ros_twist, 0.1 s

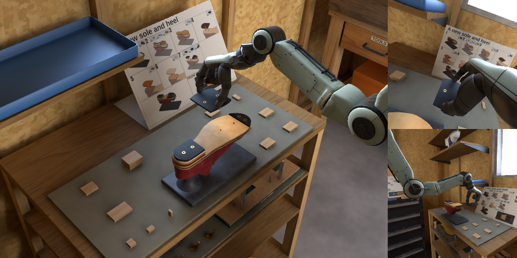R 707 -72 964, 10 30 -95, 96 -29 1, 46, tips 20 12 149, 19 100 150, 8 54 75, -13 51 67. Camera 98 874 1808, 43 -62 -66, -82 -58 1

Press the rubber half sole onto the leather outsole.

twist: {linear: {x: -0.139, y: 0.138, z: 0.124}, angular: {x: 0.00, y: 0.00, z: 0.00}}
gripper: {position: 0.031}
thumb: {thumb_x: 0.000, thumb_y: 0.000, thumb_z: 0.000}
index: {index_x: 0.000, index_y: 0.000, index_z: 0.000}
middle: {middle_x: 0.000, middle_y: 0.000, middle_z: 0.000}
ring: {ring_x: 0.000, ring_y: 0.000, ring_z: 0.000}
